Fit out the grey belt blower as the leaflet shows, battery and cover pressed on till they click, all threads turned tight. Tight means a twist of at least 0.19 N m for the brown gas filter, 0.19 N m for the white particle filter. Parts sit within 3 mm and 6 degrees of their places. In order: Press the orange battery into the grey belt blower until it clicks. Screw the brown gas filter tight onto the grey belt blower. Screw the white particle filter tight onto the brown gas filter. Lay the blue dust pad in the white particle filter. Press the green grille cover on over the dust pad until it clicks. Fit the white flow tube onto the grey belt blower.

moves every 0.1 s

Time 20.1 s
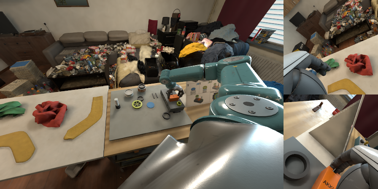C545 R561627372500600499598500519063t515507625i521585625m504586625e588547329 L386517261500600500567500425096t515512623i521394624m504394625e386510186 E458545

R501514499
R501515500e493501505
R500515500e494501504
R500516500
hold
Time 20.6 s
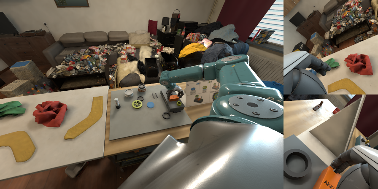C544 R561629372500600500598500519063t514507624i521585625m504585625e588547331 L386516261500600500567500425096t515512623i521394624m504394625e386510187 E458545

hold
hold
R500508499
R500502500
R500498500
R500496500
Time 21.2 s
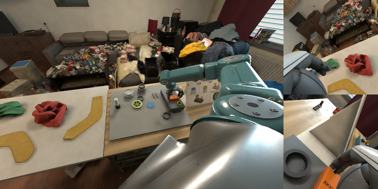C545 R561628371500600499598500519063t514507625i521585625m504585626e588546329 L386516261500600500567500425096t515512623i521394624m504394625e386510185 E458545

R500496500
hold
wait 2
R499499499t502525498i499484499m500491499
R499499499500499500500t500499500i500499500m500499500
R500499500i500501500m500501500
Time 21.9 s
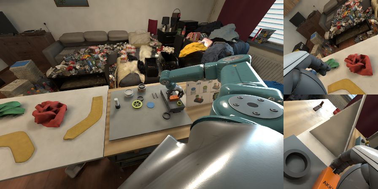C545 R561628371500600499598500520065t515506625i521585625m504586626e588546329 L386516261500600500567500425096t515512623i521394624m504394625e386510185 E458545

Rt500499500i500501500m500502500
Rt500499500i500502500m500502500
R500498500t500499500i500503500m500503500
R500489500t500493499i500508500m500508500
R498480500500499500500t500492500i500511500m500511500
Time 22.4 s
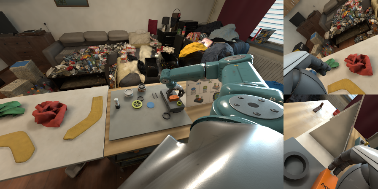C545 R561624371500600499598500521078t514500624i521592626m504593626e589546329 L386516261500600500567500425096t515512623i521394624m504394625e386510186 E458545

R491477505500496500500t501494500i500507500m500507500
R481480511500490500500t501499500i500502500m500502499
R469489518500479500500
R461497523500469500500t500502500m500501499
R457502525500463500500t500500501m500501500
